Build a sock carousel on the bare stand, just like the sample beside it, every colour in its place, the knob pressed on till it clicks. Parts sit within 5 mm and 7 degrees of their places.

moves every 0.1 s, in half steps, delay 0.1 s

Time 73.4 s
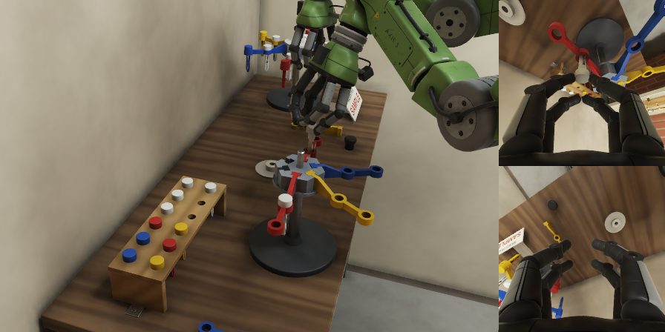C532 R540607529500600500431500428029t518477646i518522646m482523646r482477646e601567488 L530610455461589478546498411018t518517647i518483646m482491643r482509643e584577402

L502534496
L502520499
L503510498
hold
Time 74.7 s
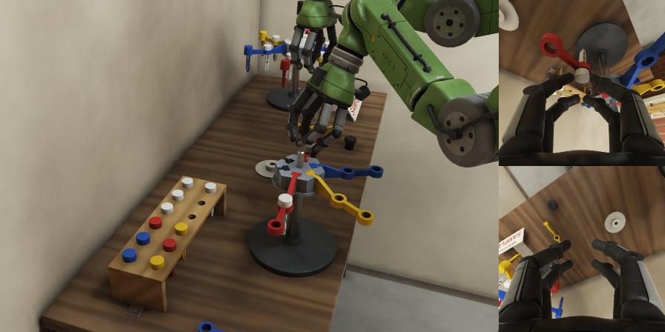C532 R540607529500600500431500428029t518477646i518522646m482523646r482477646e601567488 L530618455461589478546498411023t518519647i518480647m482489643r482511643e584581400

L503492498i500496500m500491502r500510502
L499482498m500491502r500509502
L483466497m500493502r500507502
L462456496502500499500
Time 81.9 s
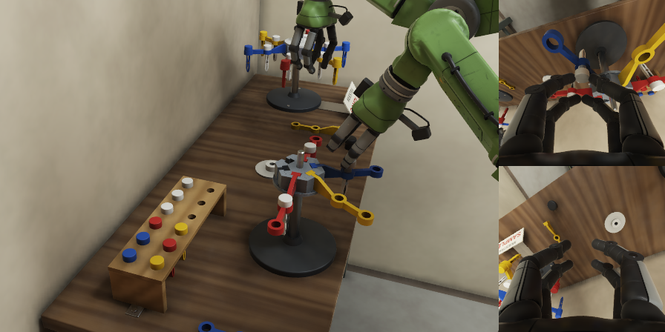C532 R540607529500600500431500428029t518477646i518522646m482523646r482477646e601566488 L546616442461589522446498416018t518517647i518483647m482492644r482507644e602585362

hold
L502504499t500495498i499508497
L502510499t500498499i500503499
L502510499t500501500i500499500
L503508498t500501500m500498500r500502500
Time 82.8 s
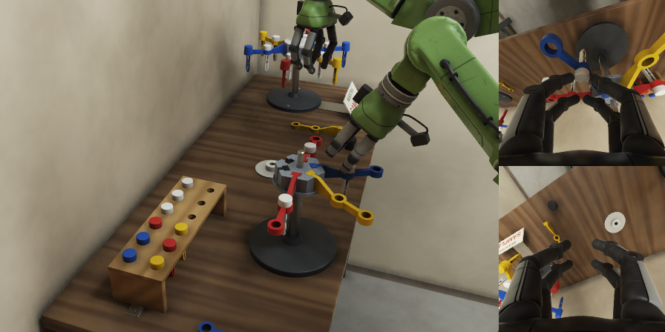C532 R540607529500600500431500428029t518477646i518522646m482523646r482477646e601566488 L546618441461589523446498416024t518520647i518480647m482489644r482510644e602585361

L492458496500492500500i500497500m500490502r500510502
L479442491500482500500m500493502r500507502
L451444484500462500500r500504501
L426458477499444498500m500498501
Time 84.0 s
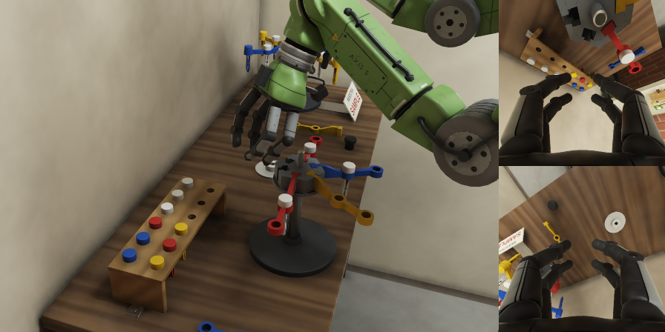C532 R540607529500600500431500428029t518477646i518522646m482523646r482477646e601566488 L500610426466591475557499418031t518524647i518476647m482477647r482524646e573581396

L392600465501422502500
L402602468502430503500
L424596474502446503500
L450584482502464503500
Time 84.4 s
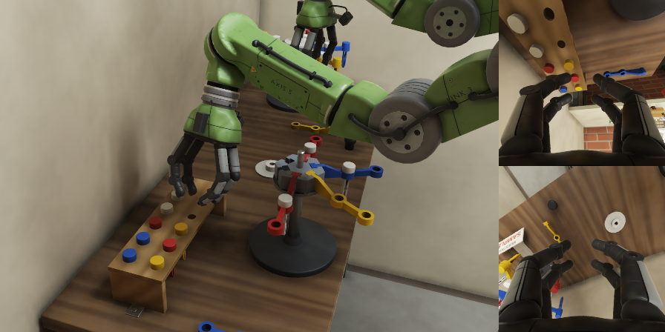C532 R539607529500600500431500428029t518477646i518522646m482523646r482477646e601566488 L479630419484590461591498458031t518524647i518476647m482477647r482524646e553577403

L479560491502482503500
L495534496
L502514499502500503500
L502506499
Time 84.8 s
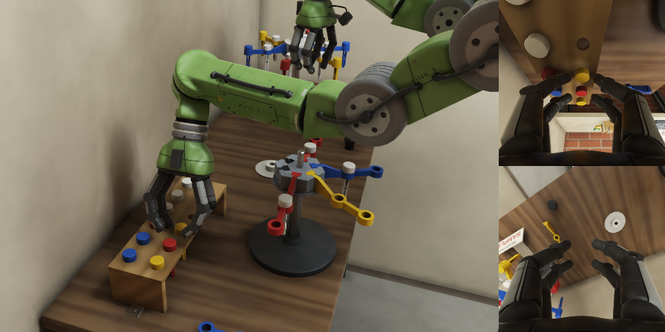C532 R540607529500600500431500428029t518477646i518522646m482523646r482477646e601566488 L474641417488590459595499470031t518524647i518477647m482477647r482524646e548575405

hold
hold
hold
L503504498t500493499i500505500m500505500r500495500
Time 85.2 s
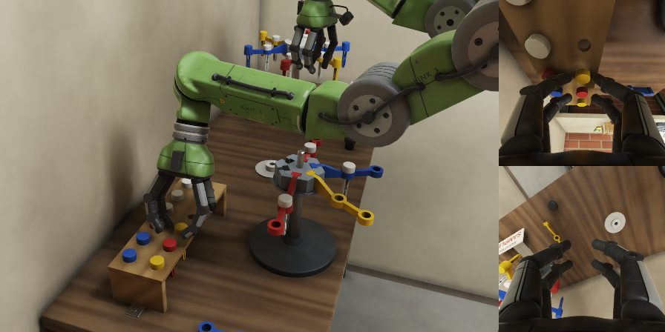C532 R540607529500600500431500428029t518477646i518522646m482523646r482477646e601566488 L474641418487591460595501469030t518524647i518478646m482477647r482524646e549575404

L504502495t500488499i500510500m500511500r500489500
Lt500493500i500511501m500512500r500489500
Lt500496498i500502499m500502499r500499499
L500504497t500492496i500506497m500505497r500495497
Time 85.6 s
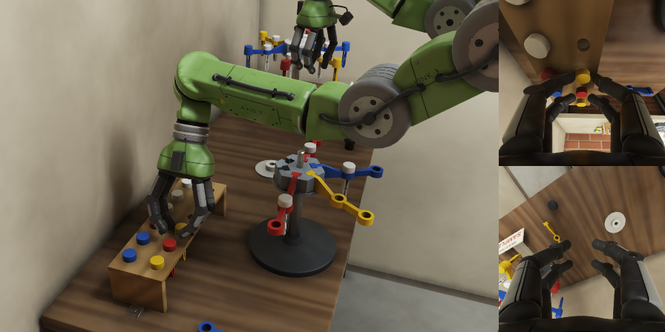C532 R540607529500600500431500428029t518477646i518522646m482523646r482477646e601566488 L474641417487591460595500469021t518521648i518484647m482486647r482514646e549575404

L502504496t500487494i500513493m500511494r500489494
L500496497t500485494i500516493m500514493r500486493
L500484497m500510495r500490495
L502456499t500485495i500513496m500504499r500496499
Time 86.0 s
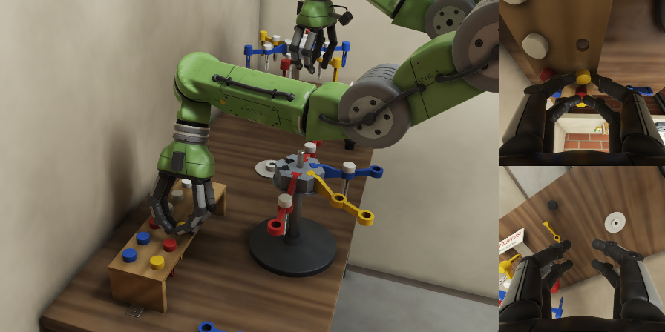C532 R540607529500600500431500428029t518477646i518522646m482523646r482477646e601566488 L474641417487591460595500469018t518519646i518485644m482494642r482507641e549575404

L504428499t500489497i500511497m500502500r500498501
L506406498500502500500t500491498i500510497m500500501r500500501
L512394496500508500500t500491497i500514495m500502499r500498499
L532388494500524500500t500490496i500516493m500505498r500495498
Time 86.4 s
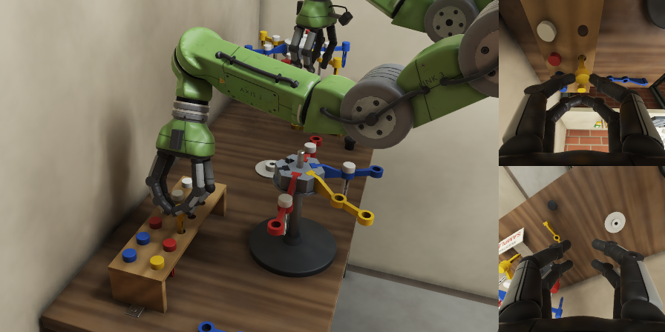C532 R540607529500600500431500428029t518477646i518522646m482523646r482477646e601566488 L474626417486591461595501468018t518517647i518483646m482493643r482507643e551575403

L559388492499542498500t500488495i500518492m500507497r500493497
L583392489499562498500i500519492m500507497r500493497
L601398486497576500500
L609424483497582500500
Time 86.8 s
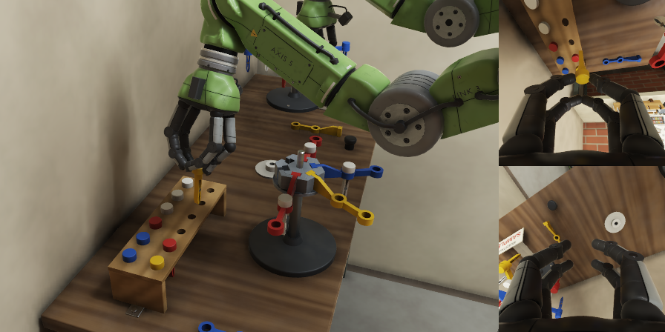C532 R539607529500600500431500428029t518477646i518522646m482523646r482477646e601566488 L487603416473591469578502438017t518517646i518484645m482494642r482506642e567577396

L610450484496584498500
Re498502501 L607476484496584498500e610504427
L605492485498584497500
L605500485499584498500
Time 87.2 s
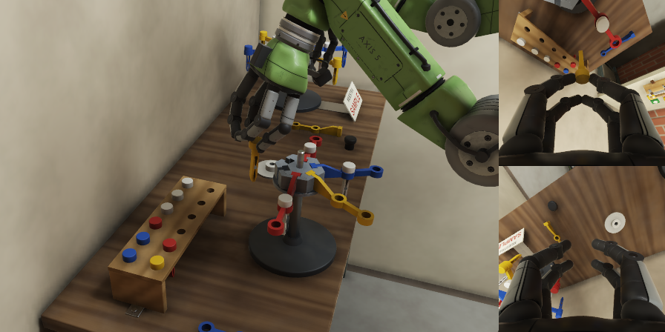C532 R540607529500600500431500428029t518477646i518522646m482523646r482477646e601566488 L508594414459590488530501405017t518517646i518484645m482494642r482506642e590579381

L606504482499584498500
L606502482499584498500
L605502485499584498500
L599500487500580500500
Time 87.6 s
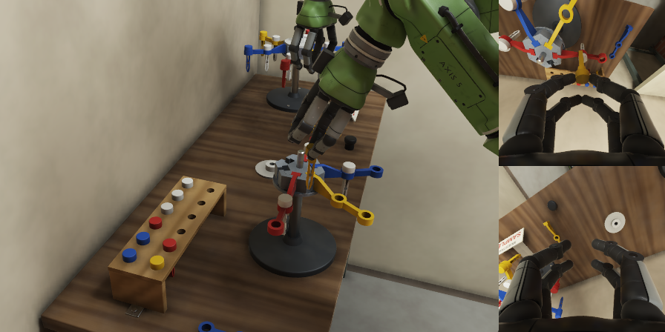C532 R540607529500600500431500428029t518477646i518522646m482523646r482477646e601567488 L530594411459590513471500404017t518517646i518484645m482494642r482506642e612578367

L591502488500574500500e593482474
L572512490500558500500e573486489
L550526493499540498500
L528532497499522498500
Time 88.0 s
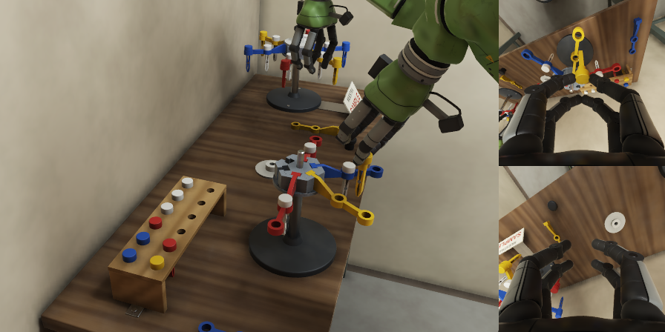C532 R540607529500600500431500428029t518477646i518522646m482523646r482477646e601567488 L546596410469590529431500428017t518517646i518484645m482494642r482506642e628575363

L513532498502510499500t500490496i500516493m500504498r500496498
L506520498t500494498i500510496m500498501r500502501
L502508499t500496498i500508497m500496501r500504501
hold
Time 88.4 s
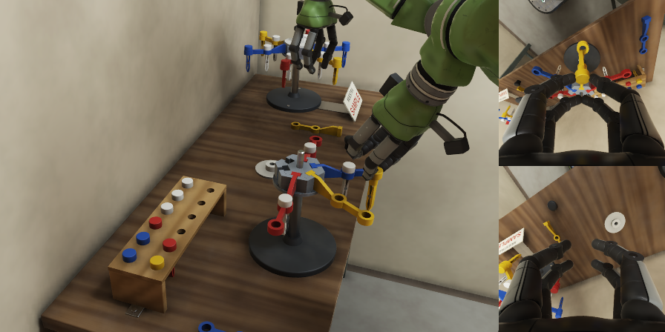C532 R540607529500600500431500428029t518477646i518522646m482523646r482477646e601567488 L549601410471590532426500433018t518518647i518484645m482493643r482507643e632575363

L502500499r500502501
hold
hold
hold
L506506498498500507500
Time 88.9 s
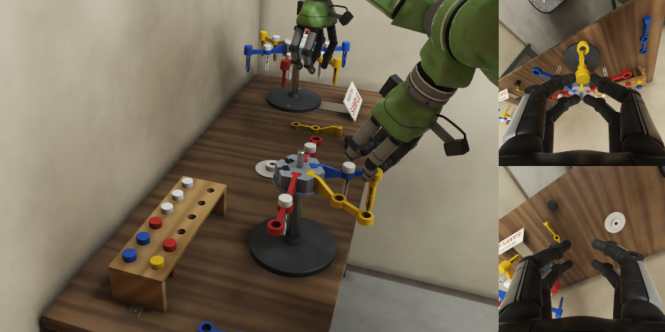C532 R540607529500600500431500428029t518477646i518522646m482523646r482477646e601567488 L549601410471590532426500433018t518518646i518484645m482490643r482510644e632575363

L508510497495500514500
L508514497497500512500
L503520498
L502534499
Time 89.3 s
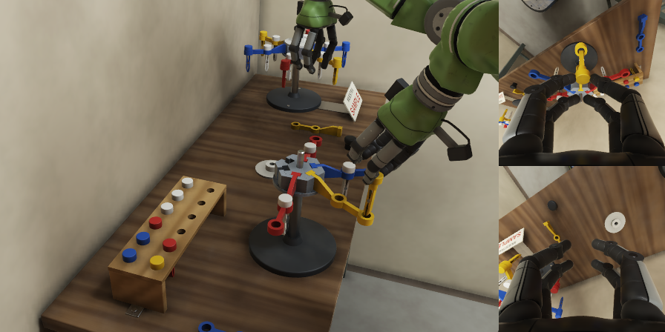C532 R540607529500600500431500428029t518477646i518522646m482523646r482477646e601567488 L550603409465589530426494433018t518518646i518484645m482490643r482510644e635574356

L498544501
L500548503
L501546502
L502534499t500494499i500509497m500501500r500499500
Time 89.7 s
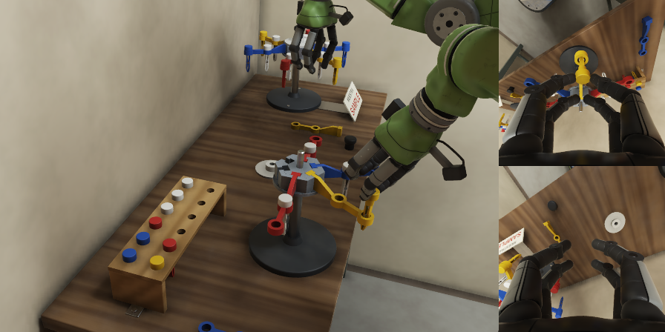C532 R540607529500600500431500428029t518477646i518522646m482523646r482477646e601567488 L549611410465589530426494433018t518518646i518484645m482490643r482510644e637574355

L502522499i500508497
hold
L502502499
hold
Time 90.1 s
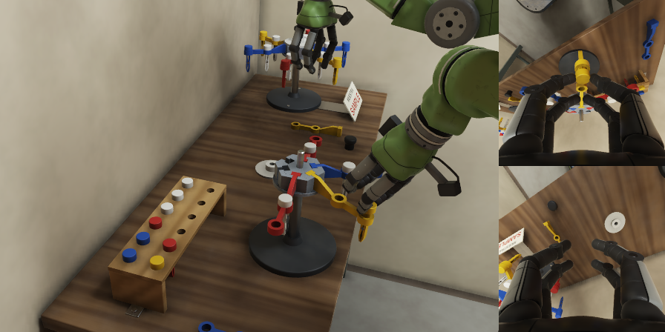C532 R540607529500600500431500428029t518477646i518522646m482523646r482477646e601567488 L549616410465589530426494433018t518518647i518484645m482491643r482509644e638574354

hold
R505504506500496500500t500494500i500506500m500506500r500494500 L500506500t500497499i500504499
R509512516500488500500t500488500i500512500m500512500r500488500 L500512500t500500499i500501500
R518530539500472500500t500484500i500517500m500516500r500483500 L500512500t500501500i500499500m500499500r500501500
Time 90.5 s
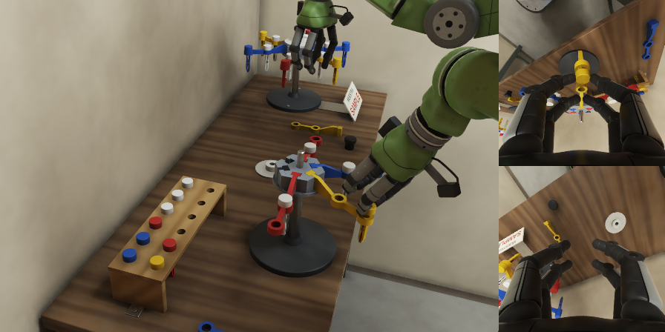C532 R540608531500600500434500425039t518472647i518527646m482527646r482473647e601567488 L549618410465589530426494433019t518519647i518483646m482491643r482509644e638574354

R525552558500456500500t500483500i500519500m500518500r500482500 L502506499t500502500i500498500m500498500r500502500
R528574569500450500500t500482500i500519500m500519500r500481500 L500504500t500502500m500497500r500503500
R526592563501456502500t500482500i500519500m500519500r500481500e507522517 L501500502t500503500i500497500m500496500r500504500
R519600543501470502500t500485500i500515500m500516500r500484500 L500492500t500504500i500495501m500491502r500509502
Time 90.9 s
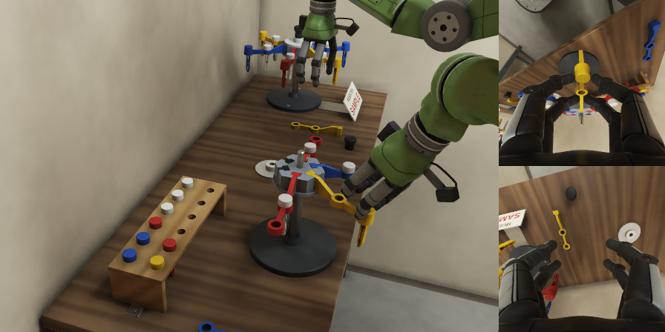C532 R545622543500600499460499408084t518450647i518549647m482549647r482451647e601571493 L549619410465589530426494433024t518521647i518481646m482489643r482512644e638574354

R511604519503484500500 L499478498m500490503r500510502
R505600506 L485458496499496498500t500501499m500491502r500509502
R502592499t500499500 L465444496495490494500m500494501
R500574497 L424450494491482487500m500497501r500503501
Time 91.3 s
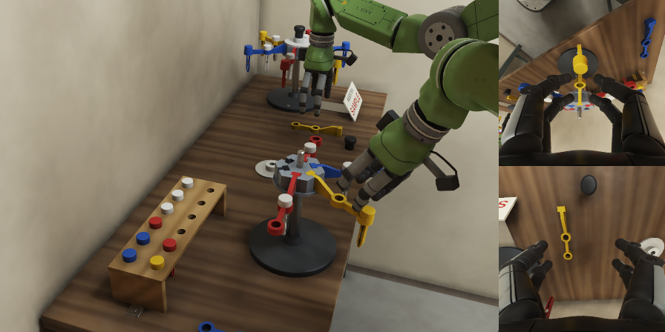C532 R547643546501600499467500406101t518441647i518558647m482559647r482441647e602577493 L546611409466590528428494431030t518524646i518477647m482479646r482522646e633577359

R499554498 L389468490486472481500m500498501
R499530498501500502500 L366482479485466476500
R500512500 L362490464486462473500
L368494441486460473500
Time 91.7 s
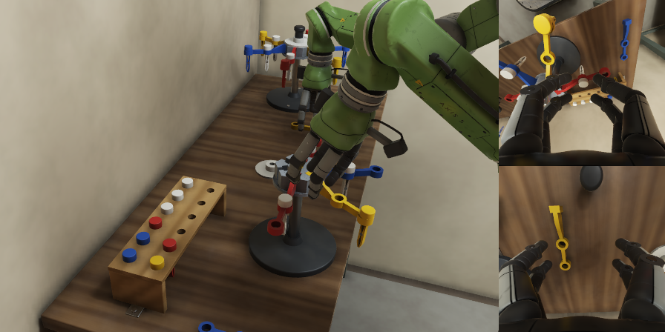C532 R546650546500600500467500406102t518441647i518558647m482559647r482441647e602579493 L521607405476596513444497417030t518524646i518477647m482477647r482523647e602582376

L381496421488460474500i500499500
R502498496 L396496405491462474500
L411496399492466476500
L436498416493474480500
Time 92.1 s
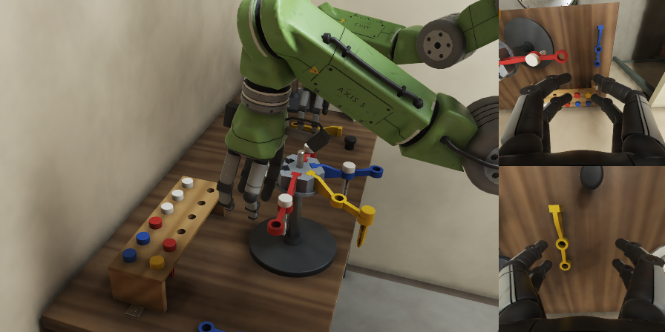C532 R546650546500600500467500406102t518441647i518558647m482559647r482441647e602579493 L500607387494600503468501405031t518524646i518476647m482477647r482523647e574574380

L458498439495480486500
L478498467
L494498485497496500500
hold
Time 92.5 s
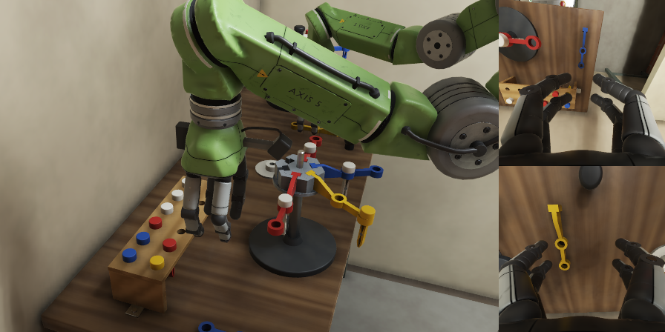C532 R546650546500600500467500406102t518441647i518558647m482559647r482441647e602579493 L494607378501600501476501403031t518524646i518476647m482477647r482523647e566570378

hold
hold
hold
R502502499 L500500500
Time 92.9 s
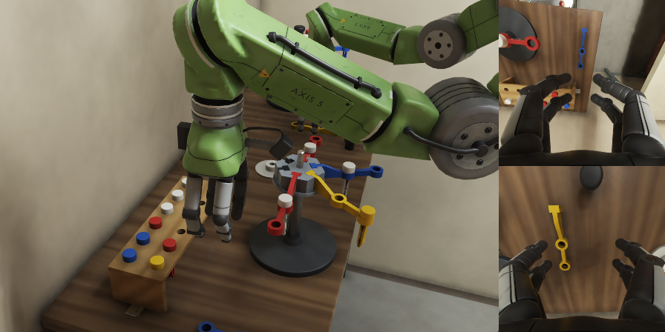C532 R546650546500600500467500406102t518441647i518558647m482559647r482441647e602579493 L494607378500600500477500403031t518524646i518476647m482477647r482523647e566570379

R502508499
R503524498
R503536498
R503544500
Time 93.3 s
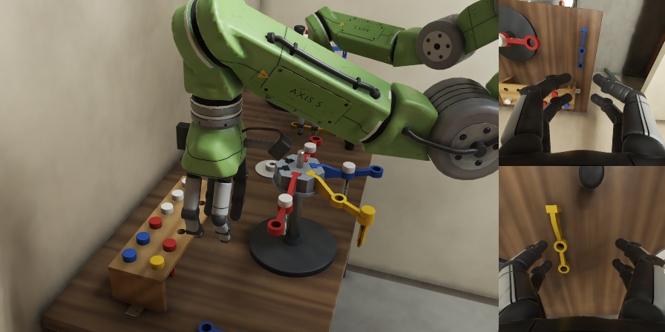C532 R547655546500600500467500406102t518441647i518558647m482559647r482441647e602580493 L494607378500600500476500403031t518524646i518476647m482477647r482523647e566570379

R501542502
R502530499
R502514499
R502504499
